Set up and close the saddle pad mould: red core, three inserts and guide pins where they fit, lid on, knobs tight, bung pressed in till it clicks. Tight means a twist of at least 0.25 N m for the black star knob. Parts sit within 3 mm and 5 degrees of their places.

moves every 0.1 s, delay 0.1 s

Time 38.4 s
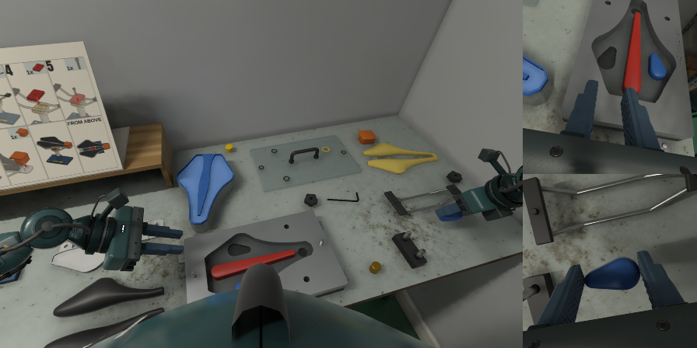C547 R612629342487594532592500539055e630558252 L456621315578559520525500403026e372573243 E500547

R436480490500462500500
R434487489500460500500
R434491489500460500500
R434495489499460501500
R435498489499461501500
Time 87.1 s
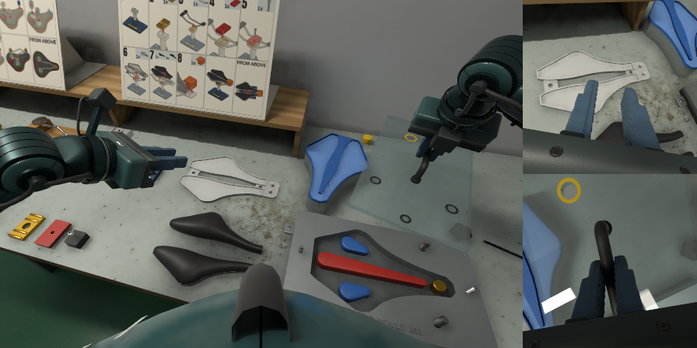C547 R576587344513594532593499463011e620558276 L458583339552558563577500436026e375574258 E500547

R438497480500457501500
R439498480500458500500
R439498479501458500500
R439499478501458501500
R439499477500458501500
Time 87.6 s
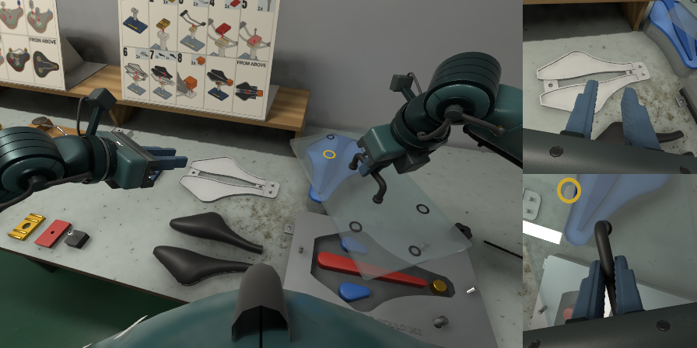C547 R543588333486594531591500542011e613562283 L458583339552558563577500436026e375574258 E500547

R439500477500458501500
R441500477500458500500
R442500476500458500500
R442501476500458501500
R443503476500459501500
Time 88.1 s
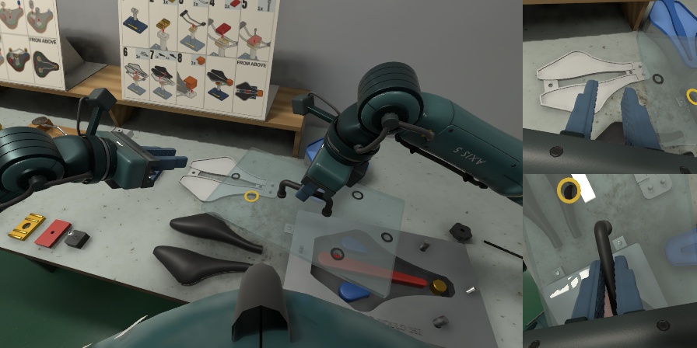C547 R511589320468594510532500595011e596566297 L458583339552558563577500436026e375574258 E500547

R449504478500463501500
R456504481501468501500
R466503485501475501500
R475502489500482501500
R487500494500491500500
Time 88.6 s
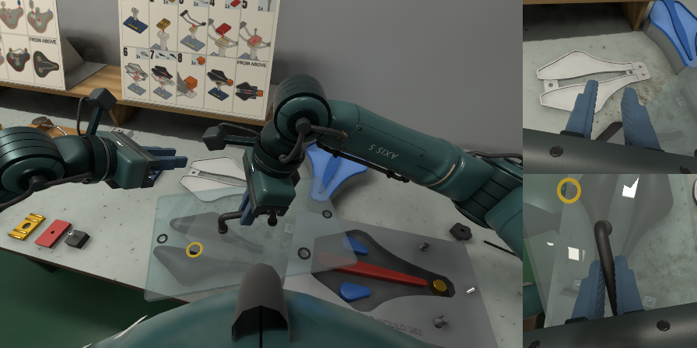C547 R489593311467594492477500597011e577568306 L458583339552558563577500436026e376574258 E500547

R497499498500497500500
hold
hold
R500497500 B500500499
B499497489
